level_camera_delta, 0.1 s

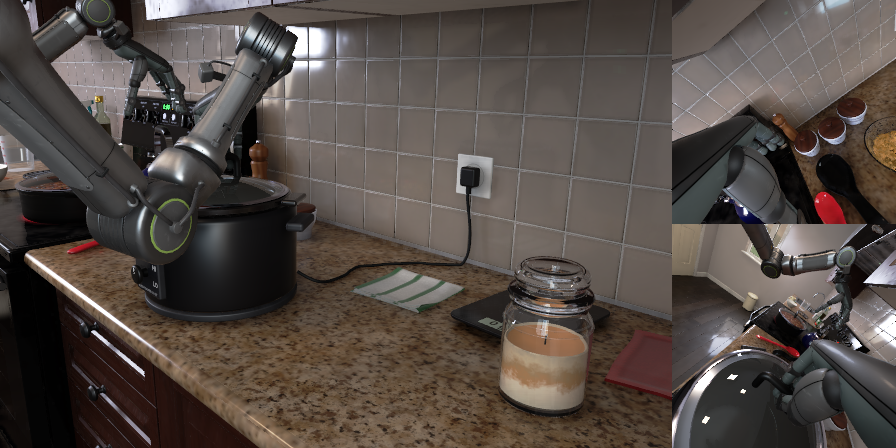R -214 169 1019, -10 99 9, -65 -14 74, 0, tips 19 53 146, 26 63 149, 5 57 146, -15 57 143, -33 60 130. L -431 97 1428, 0 100 0, -74 0 -68, 114, tips 18 13 147, 25 -124 148, 5 -124 149, -15 -125 145, -33 -123 122. Camera 403, 0 26 97, 100 0 0

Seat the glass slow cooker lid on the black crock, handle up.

R500501500500500500500t503525488i497483492m500496498r500499500l501500500 L500500500500500500500
